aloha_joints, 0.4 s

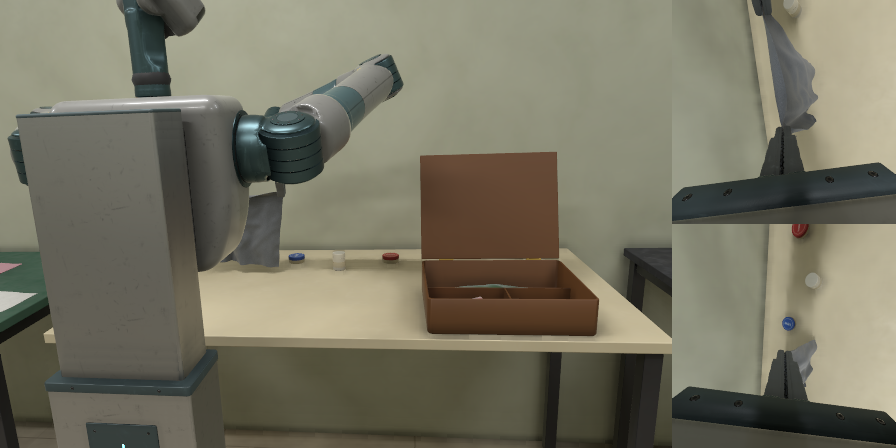R joints 110 23 -114 101 -107 59 -4, 727 -54 275, 52 11 -84, -85 3 -52, 2. L joints 98 37 -99 106 -114 68 -15, 727 150 260, 53 -10 -84, -85 -3 -53, 2. Torso joints 749. Base. Camera -830 -437 535, 96 13 -23, 13 -99 -4
[1.712, 0.649, -1.722, 1.842, -1.989, 1.193, -0.268, 0.02, 1.928, 0.400, -1.991, 1.768, -1.867, 1.022, -0.065, 0.01, 0.749, 0.000, 0.000, 0.000]

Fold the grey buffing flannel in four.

[1.676, 0.663, -1.726, 1.670, -1.956, 1.103, -0.435, 0.02, 1.866, 0.279, -1.980, 1.540, -1.825, 0.986, -0.165, 0.02, 0.749, 0.000, 0.000, 0.000]
